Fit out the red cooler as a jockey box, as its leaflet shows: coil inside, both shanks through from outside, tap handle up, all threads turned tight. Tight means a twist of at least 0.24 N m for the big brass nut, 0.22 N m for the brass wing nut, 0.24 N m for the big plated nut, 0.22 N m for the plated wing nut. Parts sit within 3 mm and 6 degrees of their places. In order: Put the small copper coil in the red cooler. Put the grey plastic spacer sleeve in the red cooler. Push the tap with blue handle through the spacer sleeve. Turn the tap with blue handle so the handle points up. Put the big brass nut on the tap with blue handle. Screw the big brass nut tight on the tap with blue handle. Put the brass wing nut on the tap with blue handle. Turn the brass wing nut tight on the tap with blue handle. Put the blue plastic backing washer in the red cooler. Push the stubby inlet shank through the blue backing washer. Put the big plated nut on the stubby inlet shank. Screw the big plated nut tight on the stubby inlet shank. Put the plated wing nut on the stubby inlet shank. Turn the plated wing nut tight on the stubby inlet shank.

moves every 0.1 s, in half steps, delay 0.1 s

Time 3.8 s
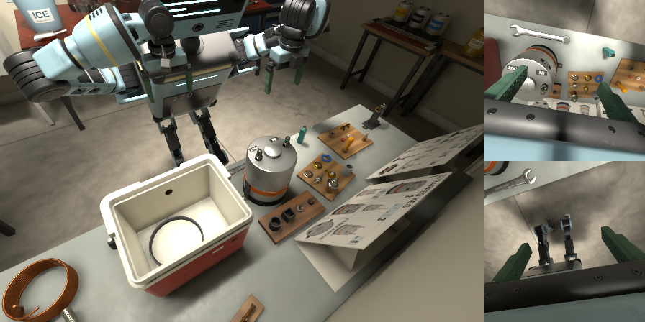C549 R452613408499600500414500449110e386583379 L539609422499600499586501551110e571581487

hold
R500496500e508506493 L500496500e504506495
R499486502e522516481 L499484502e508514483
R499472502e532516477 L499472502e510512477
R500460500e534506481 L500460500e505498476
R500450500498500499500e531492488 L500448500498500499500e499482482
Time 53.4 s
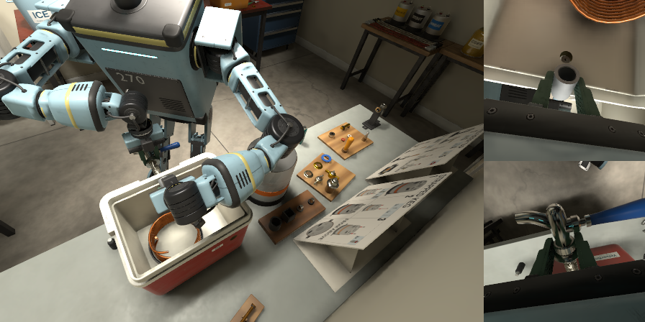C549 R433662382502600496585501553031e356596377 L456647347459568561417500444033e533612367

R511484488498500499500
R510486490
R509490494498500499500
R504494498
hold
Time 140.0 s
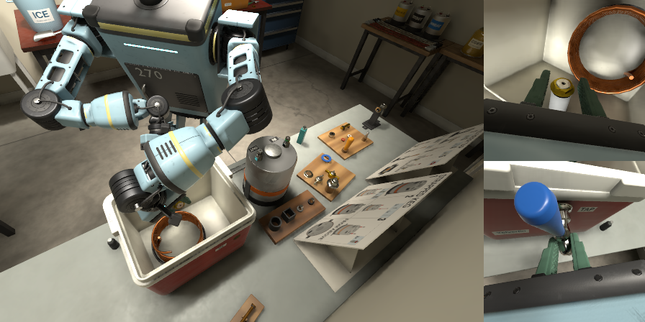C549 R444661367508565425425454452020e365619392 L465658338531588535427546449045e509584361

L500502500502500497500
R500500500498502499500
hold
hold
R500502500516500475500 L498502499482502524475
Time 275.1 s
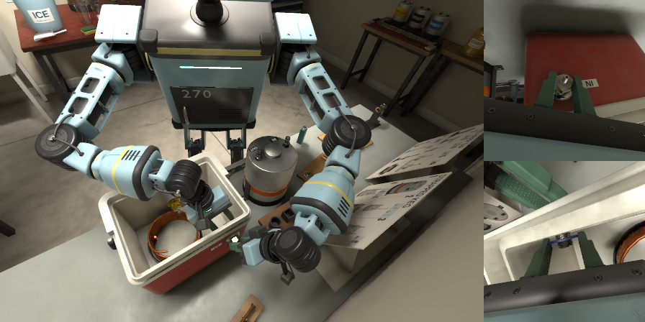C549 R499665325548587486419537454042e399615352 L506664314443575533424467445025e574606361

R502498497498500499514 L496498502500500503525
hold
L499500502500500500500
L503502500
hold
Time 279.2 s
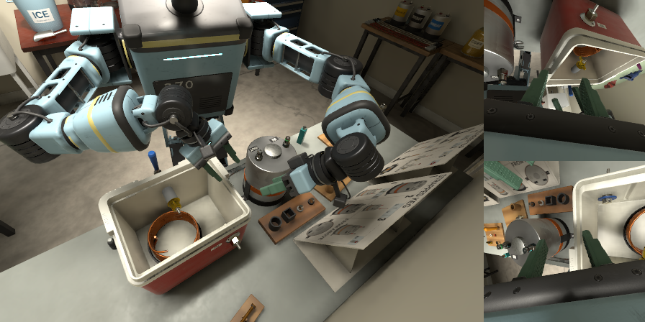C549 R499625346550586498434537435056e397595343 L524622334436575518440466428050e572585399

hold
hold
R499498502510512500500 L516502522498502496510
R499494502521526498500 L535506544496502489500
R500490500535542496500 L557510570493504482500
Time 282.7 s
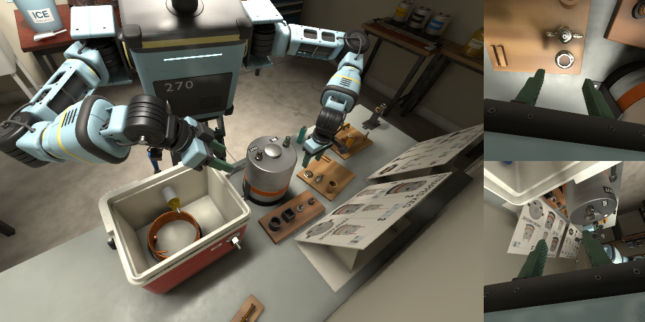C549 R498614346567571523468500595056e390601344 L579678402500600500417500444060e605594468

L516530485
L512534487
L504536495
L500534500
L500532500500500500500
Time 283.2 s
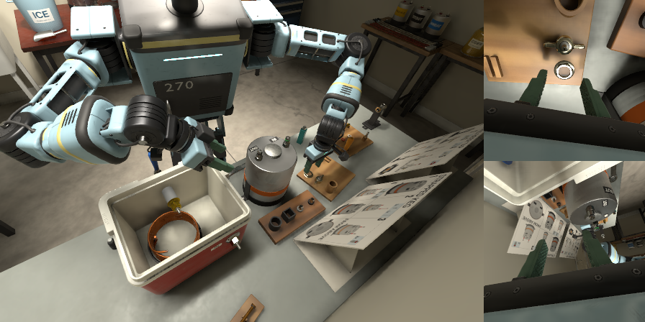C549 R498614346567571523468500595056e390601344 L581685399500600500417500444053e605595464

L500532500
L500532500
L502520501
hold
hold
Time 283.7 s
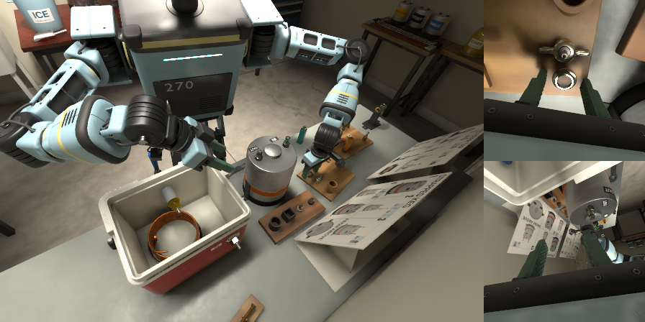C549 R498614346567571523468500595056e390601344 L581693399500600500417500444053e605598461

L500500500500500500460
L500500500500500500460
L500500500500500500460
L500500500500500500463
hold
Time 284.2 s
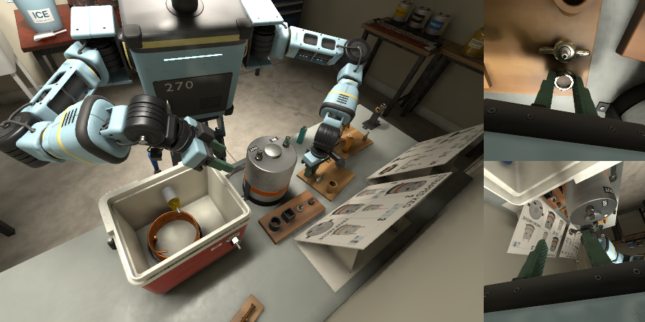C549 R498614346567571523468500595056e390601344 L581693399500600500417500444028e605598461

hold
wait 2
L500488500
L498472499
L497450498
L497432498
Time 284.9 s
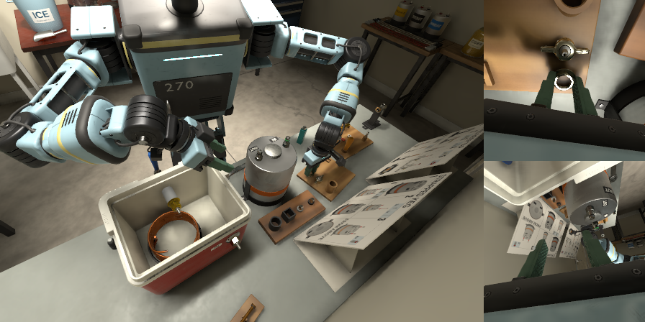C549 R498615346567571523468500595056e390601344 L581691399500600500417500444028e605597462

L490408493499502504500
L486390489498504506500
L481382488499504504500
L481380488499504504500e500472507
L482380487498504506500e499470502
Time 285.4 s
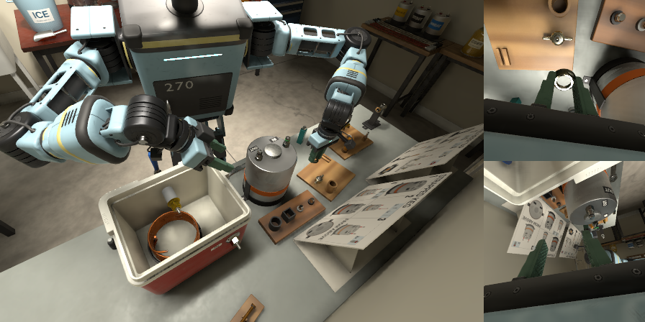C549 R498614346567571523468500595056e390601344 L578664397497600499416497446028e605591469

L481380486500504507500e501470498
L475384484500506507500
L467386478498506506500
L449398464497506508500
L430418453497506510500
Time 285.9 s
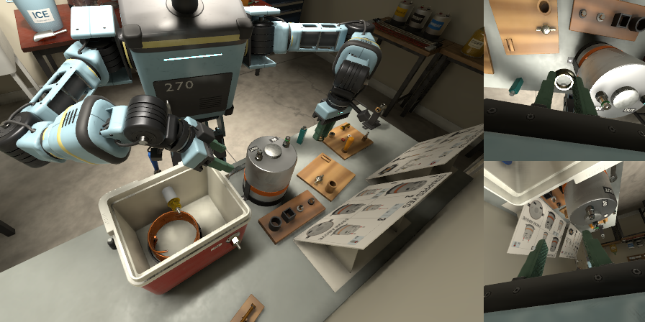C549 R498614346567571523468500595056e390601344 L572632393492600497414491450028e605583466

L413444440497508510500e487464413
L402468434496508509500e483468410
L397486431493508510500e477476408
L397496431493508510500e471482408
L395500429494508511500e463486405
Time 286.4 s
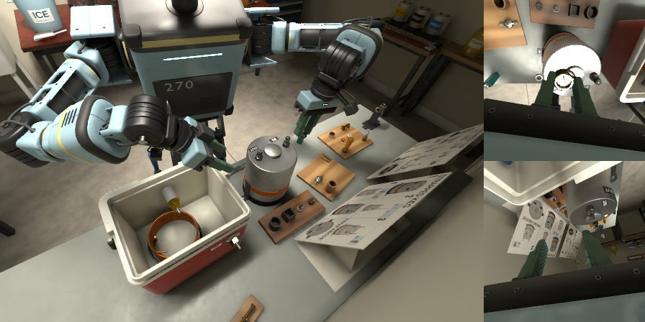C549 R498615346567571523468500595056e390601344 L548619378483598494411482457028e601575444

L395500429494508511500e458490409
L396508432494508511500e451500408
L399512432493508510500e447506413
L402530434493506510500e445516419
L408544439493506510500e449520432
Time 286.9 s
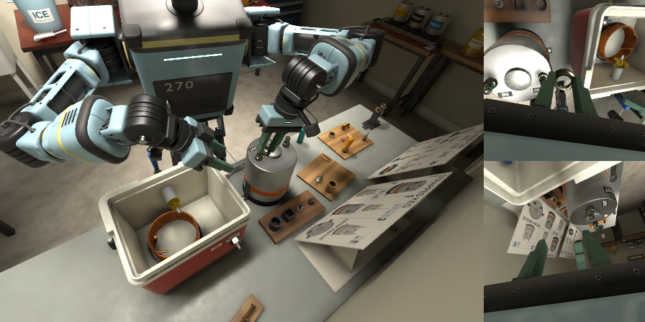C549 R498615346567571523468500595056e390601344 L520620359474596492410473465028e589573419

L433548453494506508500
L458546469496504505500
L481528486
L494510495
hold
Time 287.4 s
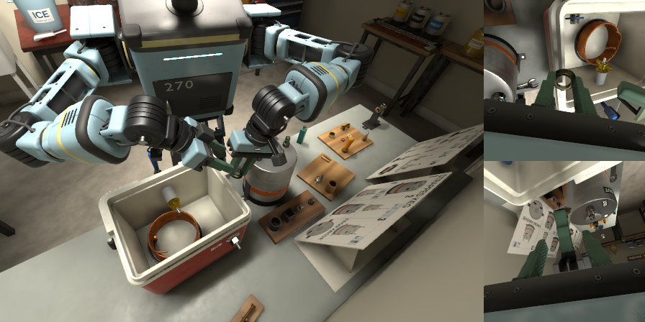C549 R498615346567571523468500595056e390601344 L504630349468594490411466470028e579579406

L502502501499500502500
hold
hold
R502516501
R506534502
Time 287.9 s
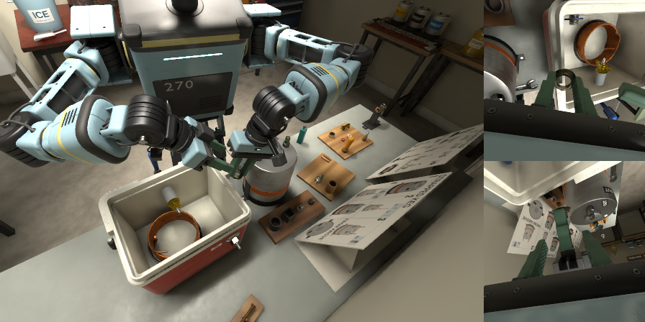C549 R498614346567571523468500595056e390601344 L504630349467594489411465470028e579579406

R512552504
R518560506
R522554507e512522501
R526540509e516514499
R521526508e517510500 L500498500
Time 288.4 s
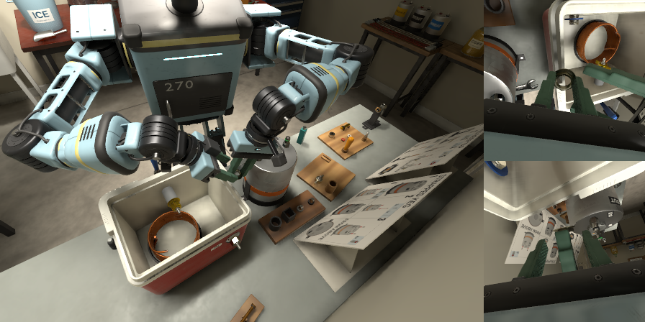C549 R501627348567571523468500595056e391607345 L504630349467594489411466470028e579579406

R516516505
R509510502
hold
hold
R499498502502500501460
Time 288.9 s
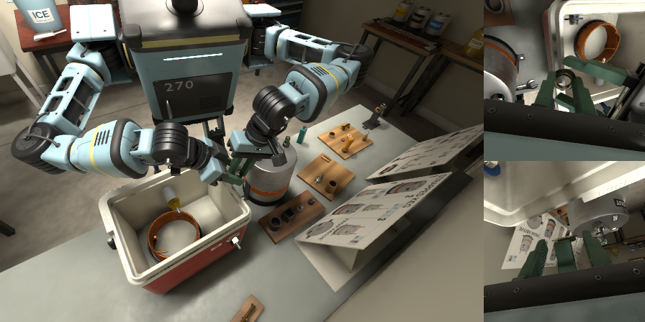C549 R505632349567571523468500595056e394609345 L504630349467594489411466470028e579579406

R499498502502500501460
R500500500500500500460
R501500498498500499490
R500500500500500500490
R500500500501500498490
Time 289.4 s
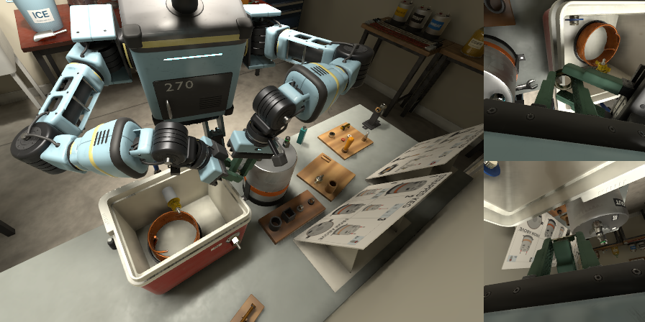C549 R505631349567571523468500595036e394608345 L504630349467594489411466469028e579579406

hold
hold
hold
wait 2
L500500500500500500516
hold
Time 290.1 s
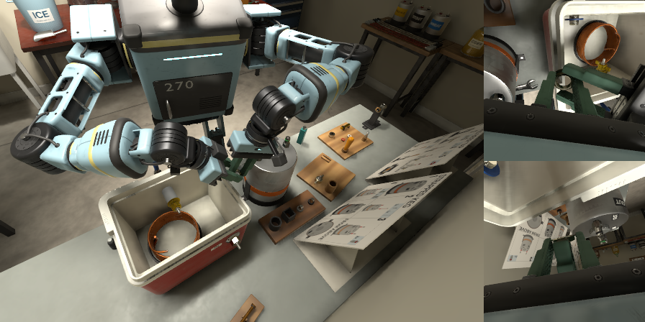C549 R505631349567570523469499595036e394609345 L504630349467594489411466470028e579579406

L500500500
hold
L506482502
L518450506
L526424509e511464518
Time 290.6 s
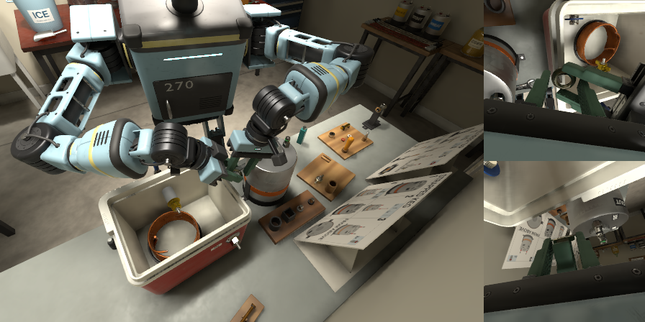C549 R505631349567570523468499595036e394609345 L504629349467594489411466470044e580579407

L528418509e510460520
L522436507e506472515
L510470503e502486507
hold
hold
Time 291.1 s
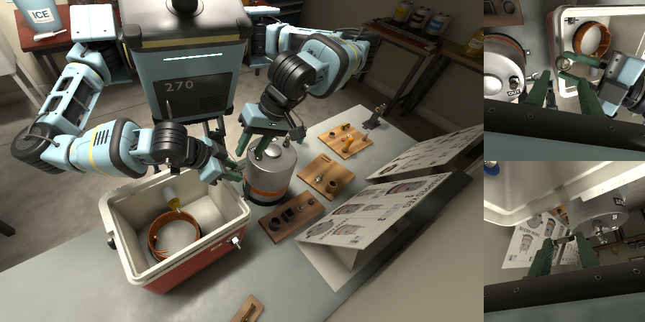C549 R505631349567570523468499595036e394609345 L510612351467594489411466470044e582571411

hold
hold
B501500499
B508497490
B522491474
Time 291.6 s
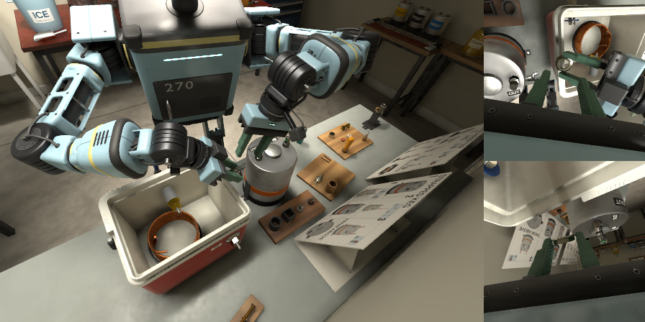C549 R505631349567570523469499595036e394609345 L510612351468594489411466470044e582571411

L498502493 B536484457
B546479446
B549478442
B546479445
B538483454
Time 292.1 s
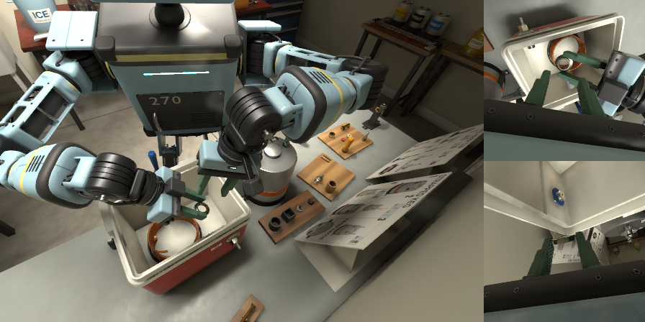C549 R481632318570570511486499599036e374609336 L487613319466594495407466486044e570571371

R502496507499500502500 B526489468
B511495486
R504498508
hold
hold
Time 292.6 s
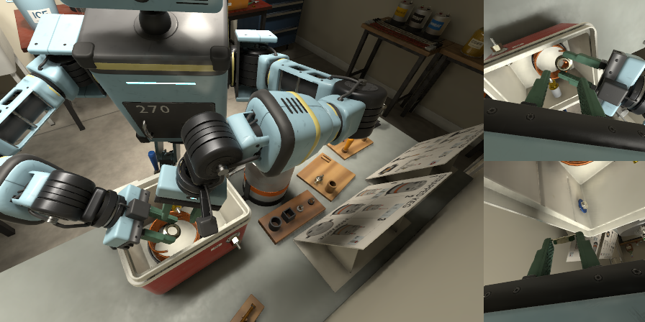C549 R470631308570571505494499600036e362609332 L475612308466594498406466493044e560571347

hold
hold
hold
hold
hold
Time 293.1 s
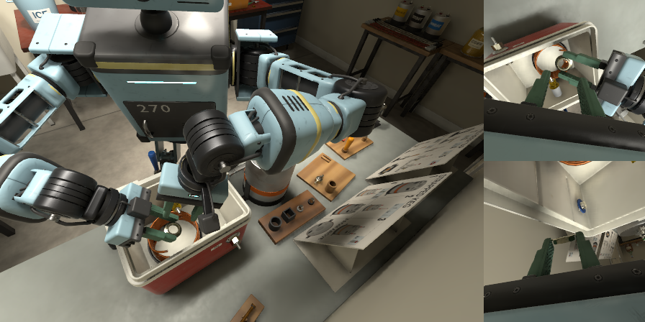C549 R470631308570571505494499600036e362609332 L476612308466594498406466493044e560571348

hold
R505500506490490503500 L514518495510494493512
R510500517479476504500 L532536491522486484500
R515500526467464508500 L548556486534478475500
R520500530458454509500 L560570483543474470500
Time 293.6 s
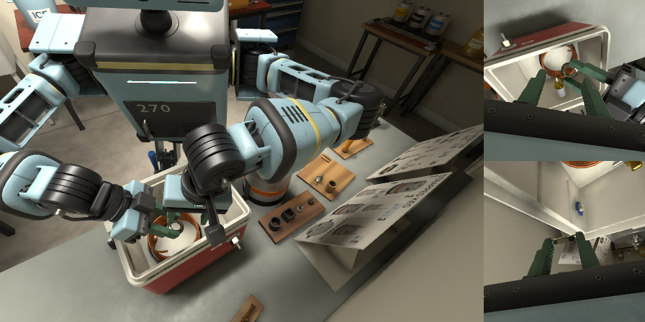C549 R471631310568573505482510598036e363608331 L480618307473596506405474484056e559572347

R522500534456450509500 L566576482547470468500e459524472
R522500534456450509500 L566574482548470466500e453526472
R522500534456448509500 L563570482548470466500e444536471
R520498533456448509500 L561570485545472466500e439546472
R522500534457446510500 L554578498540474470500e446554475
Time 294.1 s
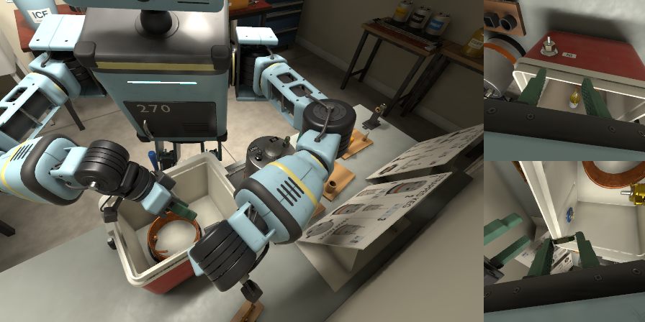C549 R478631319559581503439542567036e370604328 L497637302495589545412517456056e547580340

R522498534459446512500 L543582512534480475500
R522500537460444513500 L526570525519488484500
R521498536462444511500e539466492 L510548527
R521498536463444512500 L503524520
R522498534463444512500
